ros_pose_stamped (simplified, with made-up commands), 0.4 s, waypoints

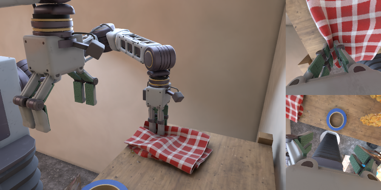R 428 28 203, 0 0 -100, 0 -100 0, 112. L 489 362 26, 1 1 -100, 2 -100 -1, 14. Camera 727 -254 388, -40 84 -35, 90 43 0
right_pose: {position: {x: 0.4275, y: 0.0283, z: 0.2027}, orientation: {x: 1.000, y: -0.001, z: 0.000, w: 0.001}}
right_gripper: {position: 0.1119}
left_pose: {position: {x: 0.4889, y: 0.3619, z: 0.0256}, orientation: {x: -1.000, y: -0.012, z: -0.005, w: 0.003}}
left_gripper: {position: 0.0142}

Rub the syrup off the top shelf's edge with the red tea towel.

right_pose: {position: {x: 0.4293, y: 0.0273, z: 0.2024}, orientation: {x: 1.000, y: -0.001, z: 0.000, w: 0.000}}
left_pose: {position: {x: 0.4915, y: 0.2948, z: 0.0179}, orientation: {x: -1.000, y: -0.012, z: -0.002, w: 0.000}}
left_gripper: {position: 0.0071}
